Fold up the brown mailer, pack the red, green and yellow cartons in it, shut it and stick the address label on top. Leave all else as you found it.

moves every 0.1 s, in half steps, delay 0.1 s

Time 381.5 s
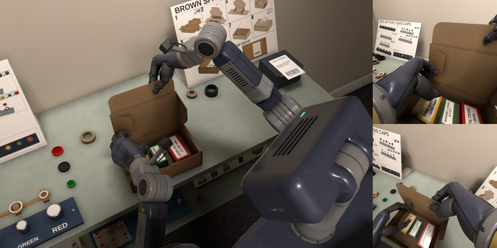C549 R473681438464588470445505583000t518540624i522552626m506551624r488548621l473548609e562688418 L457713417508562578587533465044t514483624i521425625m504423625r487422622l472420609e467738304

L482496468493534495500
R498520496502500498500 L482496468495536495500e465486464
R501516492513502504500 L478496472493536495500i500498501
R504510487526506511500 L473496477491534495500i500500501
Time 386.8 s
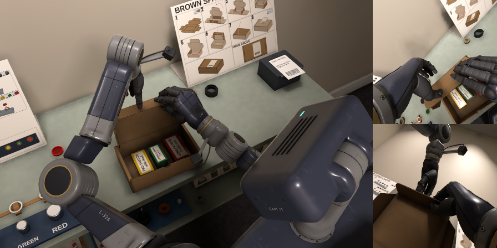C549 R477686429422529555480405522000t517543623i520555627m503554626r487552623l472550610e584739373 L462681429504599486527485405048t514485624i521421626m504422625r487421622l472419609e436659347

R501512496 L501506496
L500506498
hold
Lt501500500
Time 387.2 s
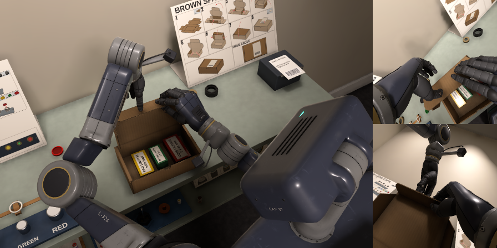C549 R478686428422529555479404521000t517543623i520555627m503554626r487552623l472550610e584739372 L462682429504599485527485405048t515485624i521421626m504422625r487421622l472419609e436660346

hold
R498512502m502489494l501498499
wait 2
R500500500500500500500
hold
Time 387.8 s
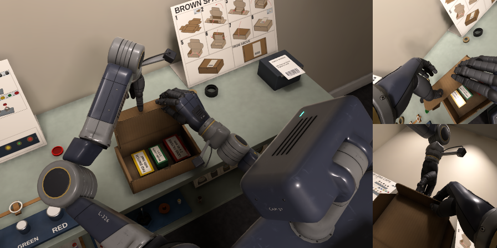C549 R478686428422529556479404521000t517543623i520555627m504553625r487552623l472550609e585739372 L462682429504599485527485405048t515485624i521421626m504422625r487421622l472419609e436660346

hold
Rt502532482m500491495l500499500
R502498498500500500500 Lt500499501
hold
R500500500
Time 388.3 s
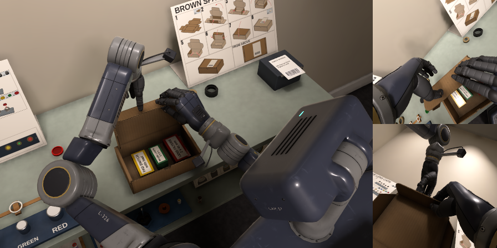C549 R478686428422529555479404520000t517543623i520554627m504553625r487551622l472550610e585739372 L462682429504599485527484405049t515485624i521421626m504422625r487421622l472419609e436660347

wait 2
R500498498500500500500
hold
Lt501499499
hold
R500502500t501520491i499485494m501494498r501497499 L501506496t500494500i500506500m500505500r500505500l500505500
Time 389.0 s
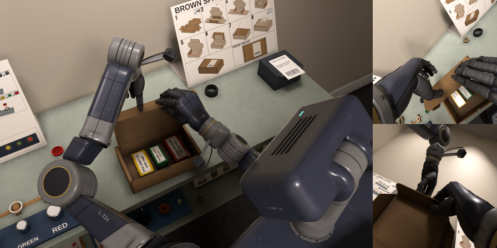C549 R478686428422529555479404520000t517542623i520554627m503553625r487550622l472549610e585739372 L462682429504599485527484405049t515485624i521421626m504422625r487421622l472419609e436660347

R498510502496502500500t500504499i500497499m500499500r500499500 L503512492t500495500
R498514502494502499500t500499500i500501500m500501500r500501500l500501500 L503516490500500500500t500495500i500506500m500505500r500505500l500505500
Rt500498499i501503500m500502499r500502500l500502500 L503514492m500501500
Rt500498499i500504500m500503499r500504500l500504500 L501506494t501490498i500507498m500503499
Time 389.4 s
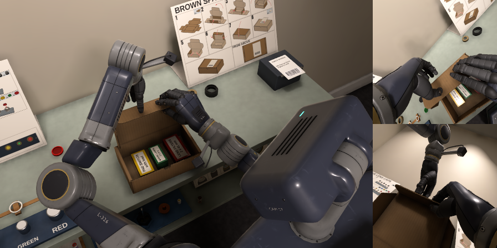C549 R478687428422530555479405522001t517539624i520556627m503555625r487553623l472551610e585739371 L462684427505599485527484405037t515480624i521428626m505427625r487427622l472425609e435661346

Rt500495500i500508500m500506500r501505500l500508500 L501504494t502482496i500510497m500505498
Rt499485501i500516500m500510500r500514499l500521500 L503502494t500499500i500499500m499500500
Rt499487501i501511499m500513500r501511499l501517500 Lt500506502
R511496493i501505499m500509500r501508498l501509499 L502500498t499512503m500497501
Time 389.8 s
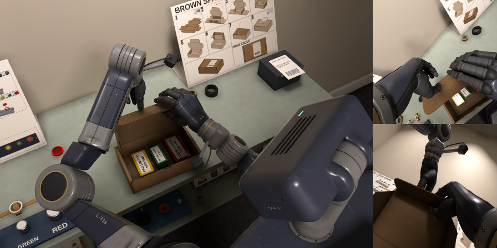C549 R477688429422530555479405523024t516528624i520569626m503565625r487565622l472569610e584740371 L463685427505599485527484405029t516473623i521431625m504429625r487427622l472425609e435662345

R530488478t499497500m500504500r500504499l501503499 Lt499509501
R549482474r500503500 Lt498507501i500499500
R563484488
R569486507
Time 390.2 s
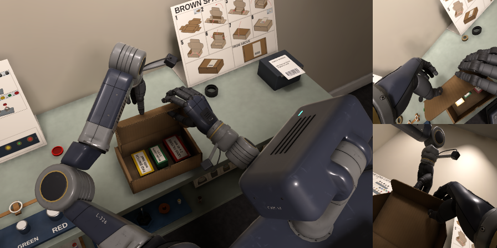C549 R487685425422530555479405523029t515525624i521569626m503569625r487569622l473571609e591740367 L463685427504599485527484405038t515481625i521428625m504428625r487427622l472425609e435662345

R573490521 L502504498t499502500
R576494529 L501508496t500501500
R573498533500496498500 L501514494t500499500
R567502536499490492500 L501518494
